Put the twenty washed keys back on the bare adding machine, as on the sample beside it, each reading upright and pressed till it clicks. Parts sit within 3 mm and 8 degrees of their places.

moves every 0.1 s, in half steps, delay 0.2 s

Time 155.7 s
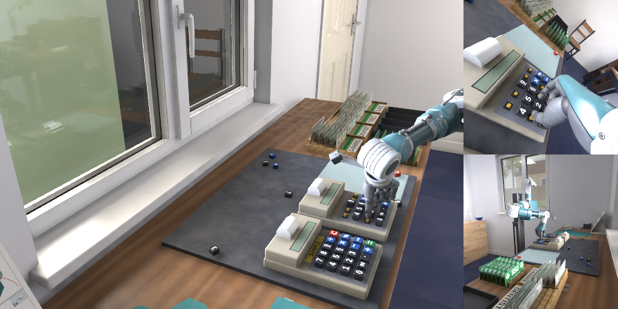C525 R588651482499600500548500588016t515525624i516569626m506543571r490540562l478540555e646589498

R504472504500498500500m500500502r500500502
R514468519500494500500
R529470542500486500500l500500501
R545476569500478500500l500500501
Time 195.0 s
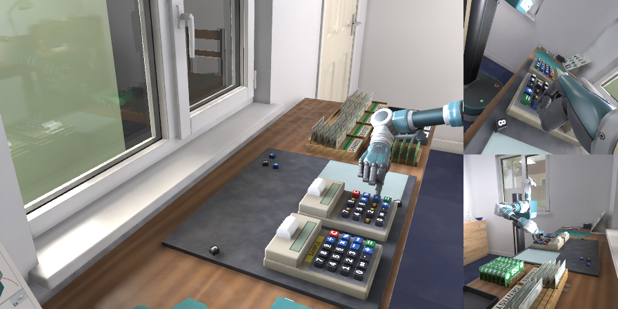C525 R599650503489594466453465419000t521544580i517548625m506544574r490540566l478538560e669586492

R542486473
R538498475
R517508487
R502526496
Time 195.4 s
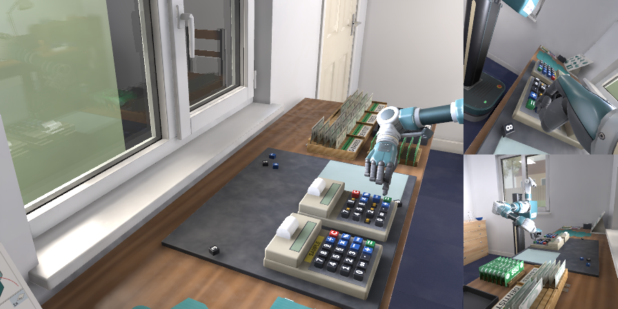C525 R604648500490594467453467418000t521544580i517548624m506544574r490540566l478538560e674583489

R498538500
R500532500
R498528500
R498508498
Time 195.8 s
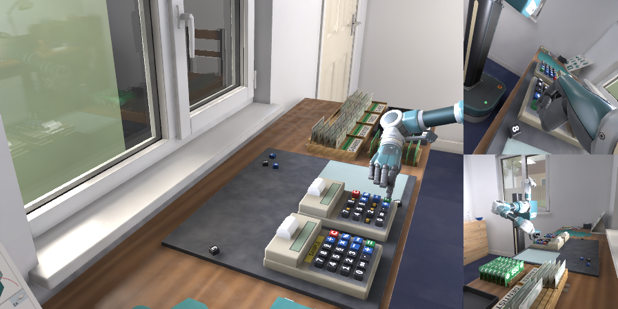C525 R606650499489594466453465419000t521544580i517548625m506544574r490540566l478538560e674583489

R498484498
R498462496
R498446496
R500450496
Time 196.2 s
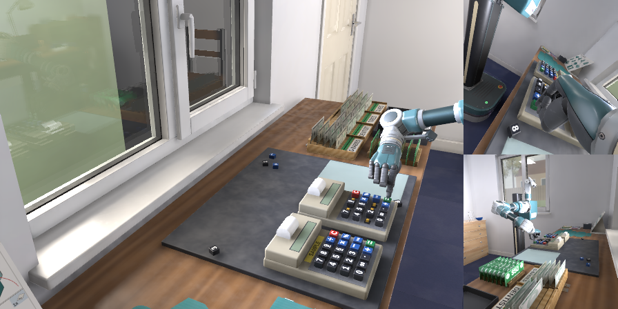C525 R605647500490594467453466419000t521544580i517548625m506544574r490540566l478538560e676582488

R502464498
R502480498e504504500
Re500506502
hold
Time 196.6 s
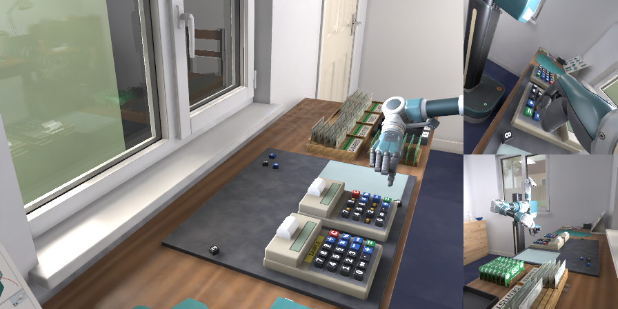C525 R605640499490594467453467418000t521544580i517548625m506544574r490540566l478538560e677580488

hold
hold
Rt499500508i499508502
Rt498492529i498527504
Rt495468542i498542502
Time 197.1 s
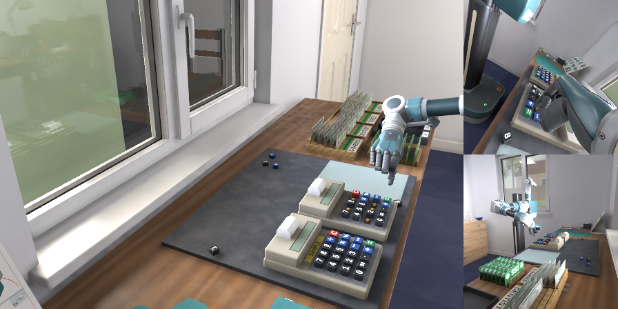C525 R605640499490594467453466418000t521544580i517548625m506544574r490540566l478538560e678581487

Rt495449533i499545497l501501500
Rt496455515i500532495
Rt498472500
hold
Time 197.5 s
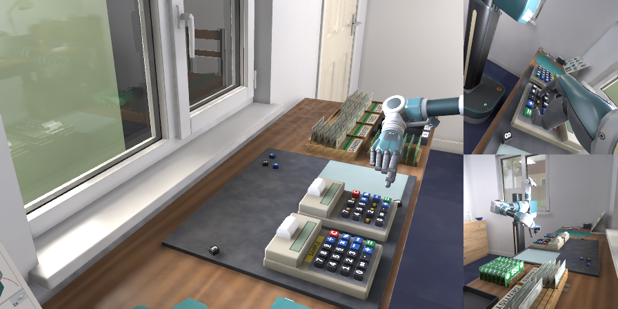C525 R605640500490594467453466419035t517516623i515589628m506544575r490540566l478539560e678581487

hold
Ri500501500
hold
hold
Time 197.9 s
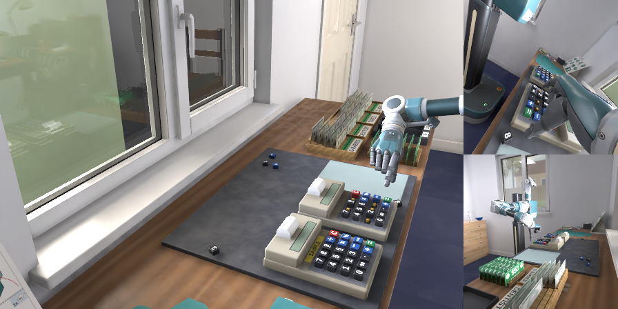C525 R605640499490594467453466418071t515488623i515605624m506544575r490540566l478539560e678581487

hold
R485488491502510500500t500509501i500496501
R469478484504524498500t500515502i500490502
R442474472508540497500t500515499i500489502
R417480462510552497500t500512492i500487497
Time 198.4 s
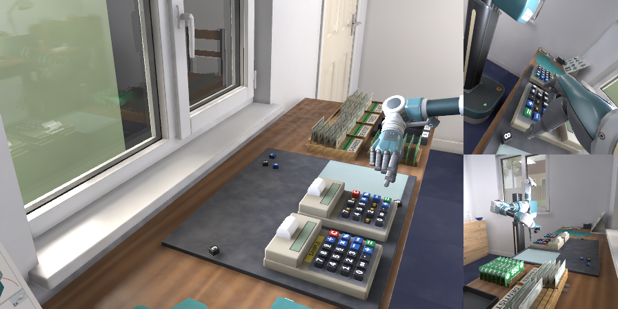C525 R603639499489594468449467421065t515493624i515603624m506544575r490540566l478539560e679580486

R394488456510558495500t501512485i500489492
R384494453508560493500t501510485i500490487
R378500451508556493500t501510489i501489485
R378502449506552496500t501511495i501489490
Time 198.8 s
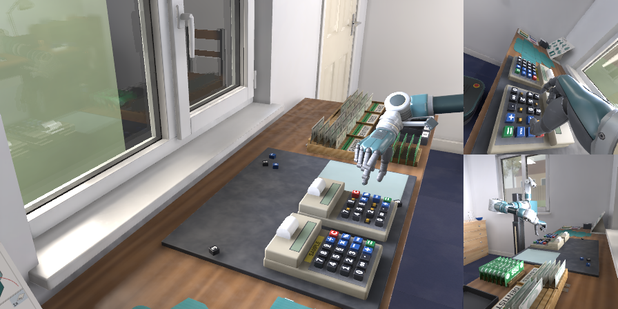C525 R585635492483596479423474442038t516512614i515585620m506544575r490540566l478539560e681578485

R384504453506548496500t501508498i502490495
R390504454506544496500t500504500i500498499
R392506456504540496500i500496500e421544536
R392506456504540496500e404544534
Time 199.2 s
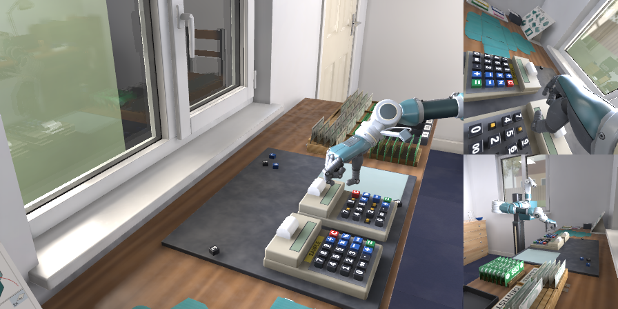C525 R562636483483598489406480472020t517523606i517572608m506544575r490540566l478539560e670584491

R390508456504542496500e390540531
R382512453504546494500l501500499e367548524
R376514453504548494500t501503499i501496499m500500498r500501498l501500498
R374516452504550494500t501500500i500499500m500500499r500501500l501500500
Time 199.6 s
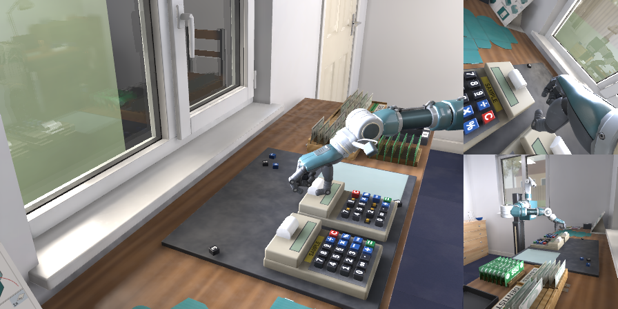C525 R542638476484599494401484496018t516524607i517570608m506544575r490540566l478539560e655591496

R376518453503550492500t501500500i500501500m500500501
R376520453501552492500t500499500m500500501r500500501l500500501
R378526453501556490500e329530441
R380536453499560490500e333524423
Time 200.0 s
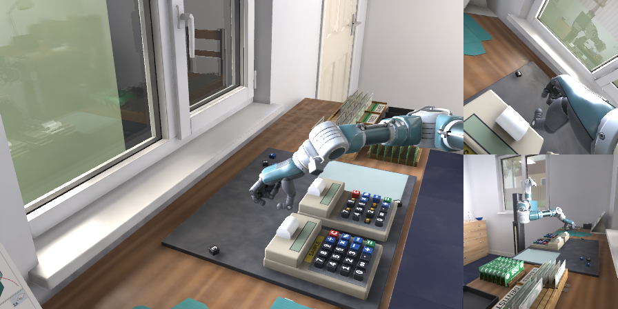C525 R517641467489599499405489528017t517524606i517568608m506544574r490541566l479539560e622602496

R390544456499560490500e349520409
R413556465497556492500
R440560477500544494500
R471556488500526496500
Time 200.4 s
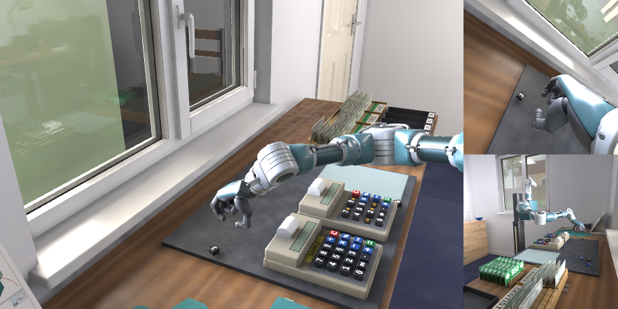C525 R493648458496600501423496563017t517524606i517570608m506544574r490540566l479539560e589607481

R490540495
R500518498500504500500
hold
hold
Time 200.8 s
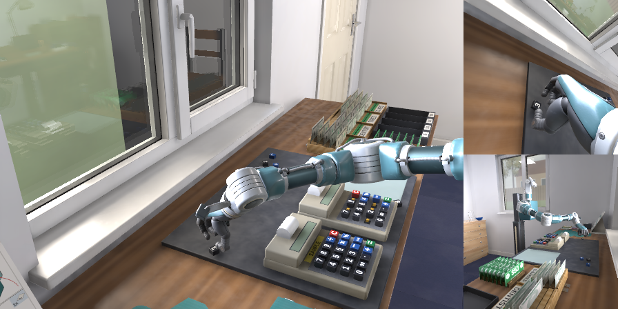C525 R485658455499600500437499578018t517524606i517570608m506544574r490540566l479539560e578611471

hold
R500500498
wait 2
R502502498502500500500
R502508498502500498500
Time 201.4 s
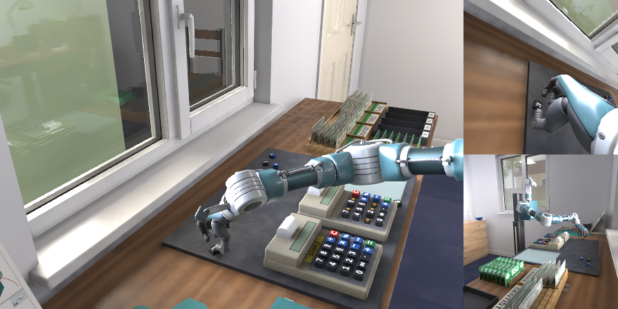C525 R485659455499600500438500579018t517524606i517570608m506544574r490540566l479539560e578612470

R500514498
R500514498
R500512498
hold
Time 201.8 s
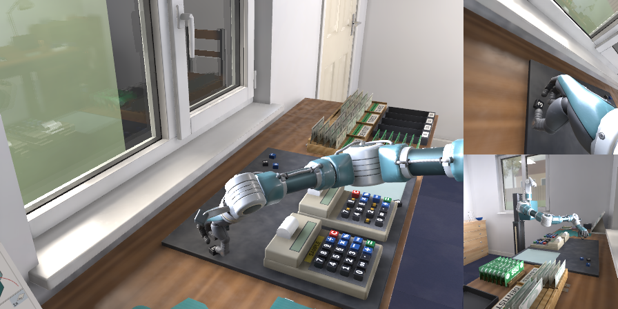C525 R485662455500600501438500579018t517524606i517570608m506544574r490540566l479539560e578613469

R500502498
hold
hold
R502498498
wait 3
Rt500505500i500495500
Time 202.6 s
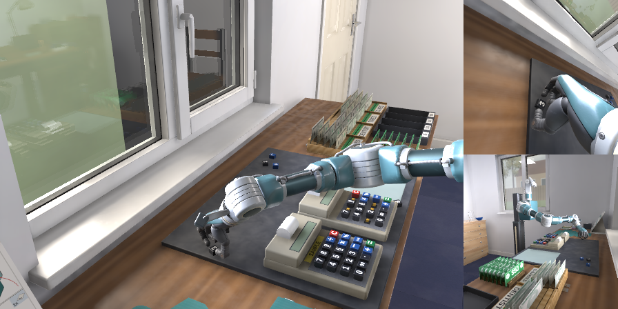C525 R485663455500600501438500579018t517524606i517570608m506544574r490540566l479539560e578613469

hold
Ri500495500
Ri500495500
Rt500501500i500495500
Rt500502500i500495500
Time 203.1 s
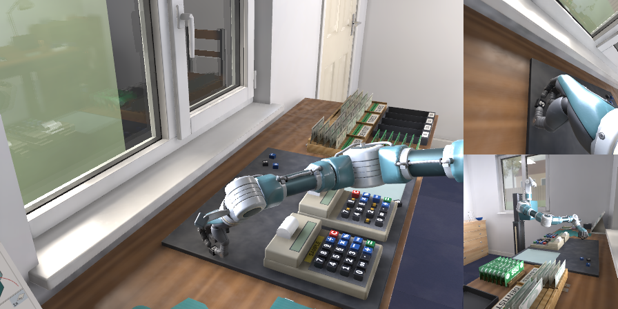C525 R485663455500600501438500579010t517529606i517565608m506544574r490540566l479539560e578613469

Rt501503500i501495500
Rt500499500i500499499
Rt501502499i501497498m500500499r500500499l500500499
Rt500503498i501496497m500500497r500500497l500500497
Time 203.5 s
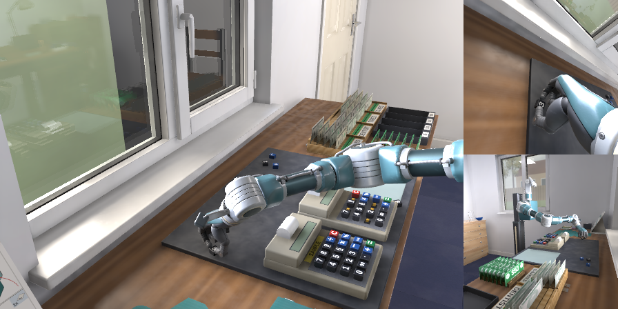C525 R485663455500600501438500579007t518530607i518561609m506544574r490540566l479539560e578613469

R500496498t500504498
R500490498t500504498i501494498m500500497r500500497l501500497
R502478498t500504498m500500497r500500497l501501498
R508462499t500505498i501493497m500500497l501501498
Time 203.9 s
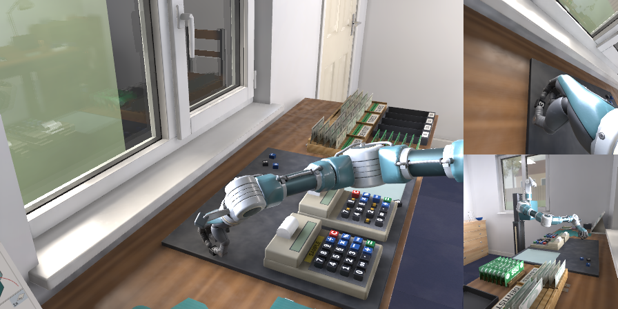C525 R485662455500600501438500579007t518531606i518561608m506544571r490540563l479539557e578613469

R522446504500506500500t500505497i501492496m500500497r500500497l500500498e508474519
R545432511500514500500
R570430521500522500500m500500497r500501497l500500498
R592440527500530500500
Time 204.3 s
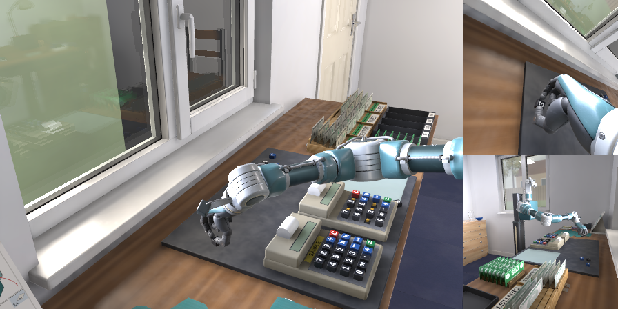C525 R488654456500600500440500580007t518531607i518561609m506544568r490540560l479540555e578610471

R609456532500534498500m500500497r500501498l500501498
R617468533500536498500e562496545
R619480535500538498500m500501498r500501498l500501498e566482547
R619486535500538498500e568454551
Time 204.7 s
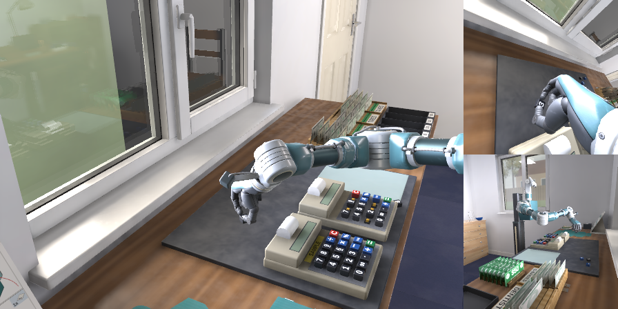C525 R510642463499600500461499592007t518531607i518561609m506544564r490541557l478541552e591607482

R621492535500538498500e572434551
R621496535500538498500r499501499e580430548
R621500535500538498500e579430538
R621504535500538498500e583428532
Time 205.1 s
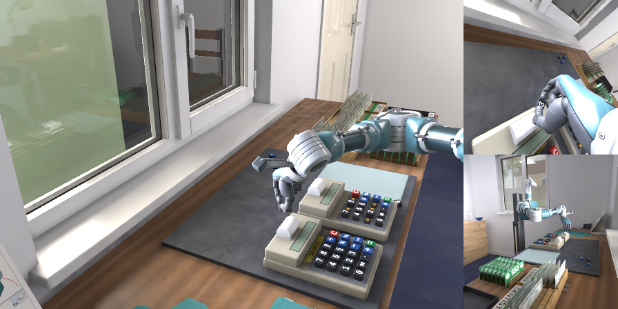C525 R531640470499600501483499599007t518531607i518561609m506545563r490542556l478541551e602600490

R621510535500538498500e586432525
R621512535498538498500e592452519
R621516535498540498500e599480514
R621520535500540498500e603500506
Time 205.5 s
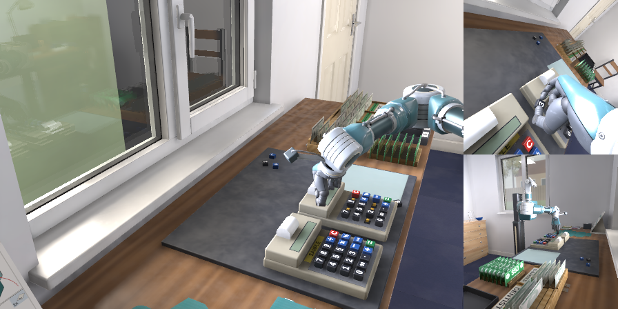C525 R559642478499600501513500599007t518531607i518561609m506545563r490543556l478541551e624583498

R613522531500536498500
R600520528500530498500
R582520522500526500500
R561520515502520500500
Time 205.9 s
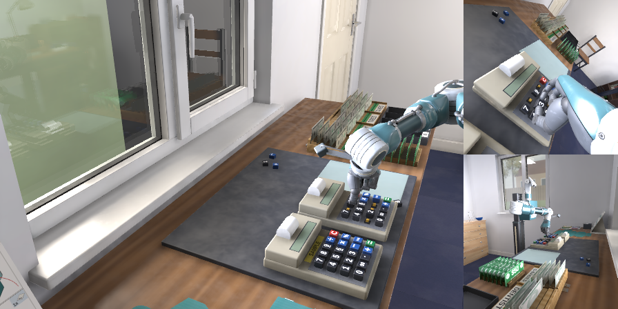C525 R582646485500600500537500593007t518531607i518561609m506545563r490543556l478541551e644584498

R539518509500512498500
R520514504500506498500
R508508501
hold
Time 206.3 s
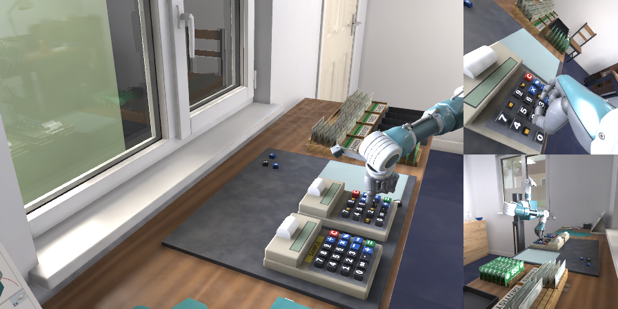C525 R591650488500600500546500589007t518531607i518561609m506545563r490543556l478541551e652585497

hold
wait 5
R502504498502498504500
R504508496505496508500
R504510496505498508500
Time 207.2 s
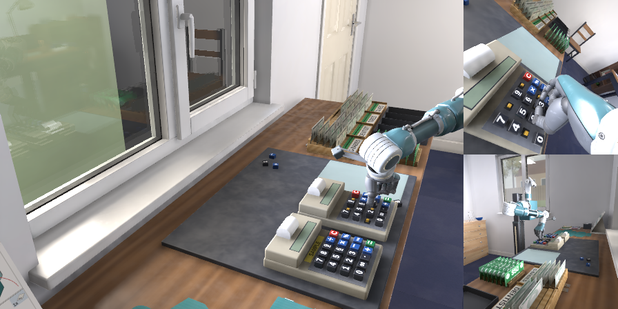C525 R591651488500600500547500588007t518531607i518561609m506545563r490543556l478541551e653585497

R502510498t499505497
R500510498
hold
hold
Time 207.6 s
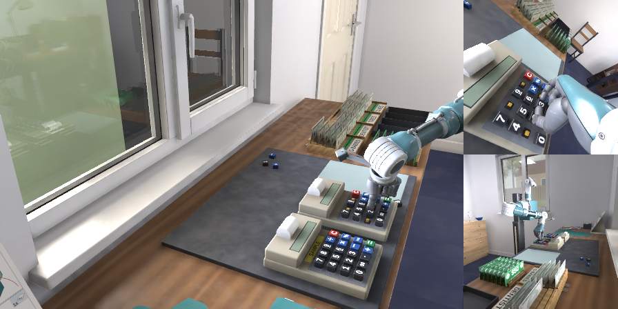C525 R591653488496600502546500589007t518531607i518561609m506545563r490543556l478541551e655586496

R502500498
hold
hold
hold
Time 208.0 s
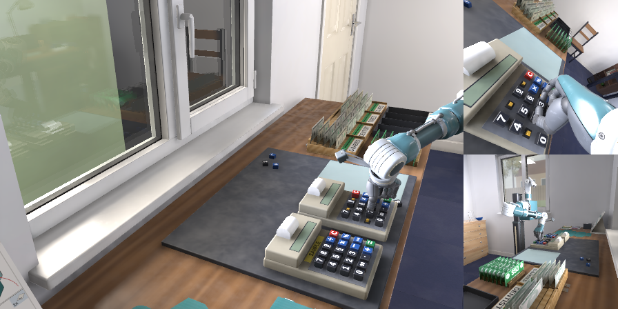C525 R591654488496600502546500589007t518531607i518561609m506545563r490543556l478541551e654586497

Rt500503498i501496498
Rt500500499i500499500
Rt500499500i500501500
Rt500498500i500502500
Rt500497501i500503500
Rt499494500i499507499m500499504r500500503l500500502
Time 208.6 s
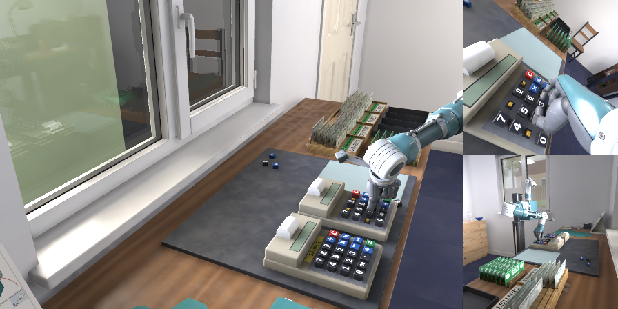C525 R591654488496600502546500589008t518530606i518561609m506545563r490543556l478541551e654586497

Ri499507499m500499507r500499503l500499503
Ri499505499m500498507r500498507l501498506
Rm500500506r500500504
Rm500500504r500499503l500500503
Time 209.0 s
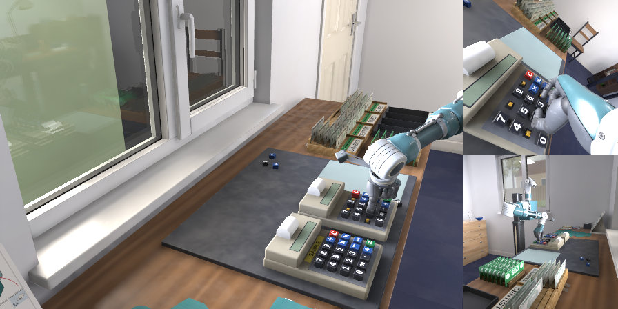C525 R591654488496600502546500589016t517525607i517568608m506544567r490542558l478541553e654586496

R500496498m500501503r500500502l500500502
R500490498r500500502
R506482502500494502500r500500502
R519476509502486504500r500500502l501500501
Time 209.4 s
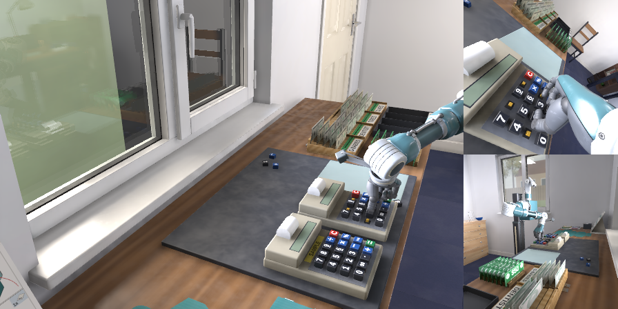C525 R591654488496600502546500589018t517524607i517570608m506543573r490541563l478540557e654586497

R538474523503472510500
R557480538503458514500l501500501
R572492549503448518500r500499501
R578504552504442520500
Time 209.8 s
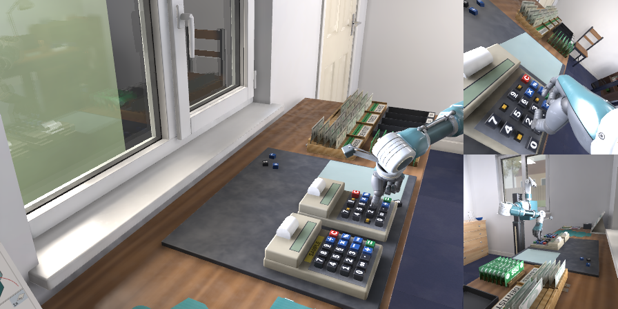C525 R596649492491600502533501594018t517524607i517570608m506544574r490541565l479539559e674584489

R576518552504442520500
R566538547503450516500
R549550536501462512500
R528548520501478508500
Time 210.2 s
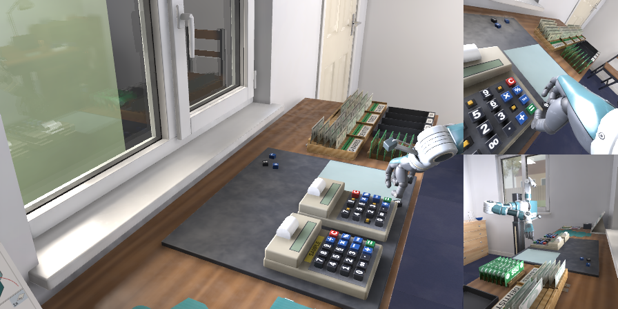C525 R609650501480598499499501600018t517524607i517570608m506544574r490540566l479539559e699581469

R513536507
R502518500
hold
hold
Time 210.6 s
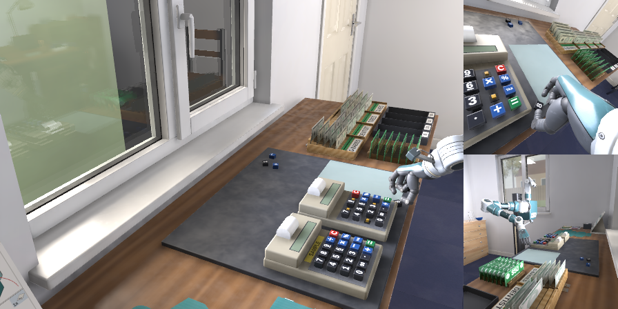C525 R616659506475597495480500598018t517524607i517570608m506544574r490540566l479539559e705578461

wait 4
R498500500
hold
hold
R498500498
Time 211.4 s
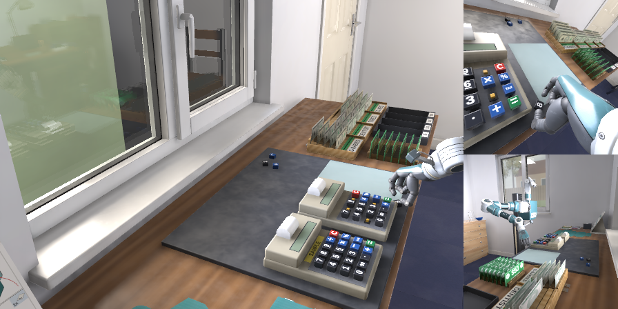C525 R616660507475597495481500598018t517524607i517570608m506544574r490540566l479539559e705578461

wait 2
R498502498500498500500
R498506498
R498510498
R498512498
R498510498
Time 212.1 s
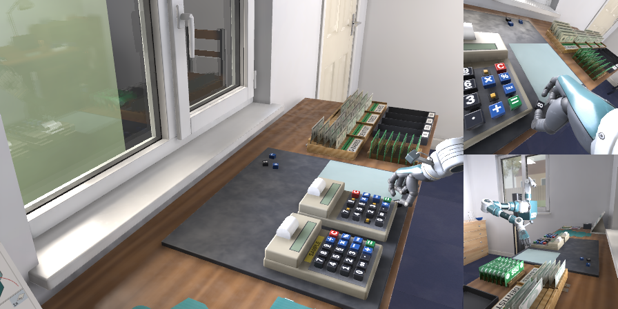C525 R616661507474597495480500598018t517524607i517570608m506544574r490540566l479539559e705578462

R500506498
hold
hold
R500500498
